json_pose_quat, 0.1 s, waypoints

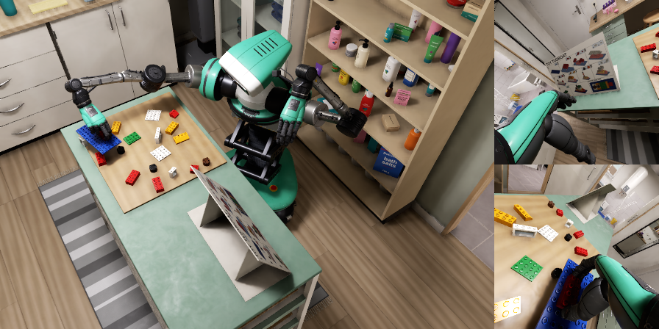R 617 -440 113, 2 -1 -100, 34 94 0, 58, tips 15 3 125, 24 75 126, 6 76 125, -10 42 56, -22 42 50. L 426 281 281, 1 0 -100, -100 0 -1, 96, tips 15 12 123, 21 -106 124, 4 -106 125, -13 -107 122, -28 -104 102. Base. Camera 1468 599 1412, -57 -26 -78, -43 90 1
{"right": {"position": [0.617, -0.440, 0.113], "rotation": [0.010, 0.170, 0.985, -0.003], "gripper": 0.058, "thumb": [0.015, 0.003, 0.125], "index": [0.024, 0.075, 0.126], "middle": [0.006, 0.076, 0.125], "ring": [-0.010, 0.042, 0.056], "little": [-0.022, 0.042, 0.050]}, "left": {"position": [0.426, 0.281, 0.281], "rotation": [0.004, -0.708, 0.706, -0.001], "gripper": 0.096, "thumb": [0.015, 0.012, 0.123], "index": [0.021, -0.106, 0.124], "middle": [0.004, -0.106, 0.125], "ring": [-0.013, -0.107, 0.122], "little": [-0.028, -0.104, 0.102]}, "base": [0.000, 0.000, 0.000]}

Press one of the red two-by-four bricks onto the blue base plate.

{"right": {"position": [0.610, -0.420, 0.113], "rotation": [0.002, 0.220, 0.976, -0.003], "gripper": 0.043, "thumb": [0.017, 0.035, 0.122], "index": [0.022, 0.055, 0.121], "middle": [0.005, 0.065, 0.121], "little": [-0.022, 0.042, 0.051]}, "left": {"rotation": [0.004, -0.708, 0.706, 0.000]}, "base": [0.000, 0.001, 0.001]}
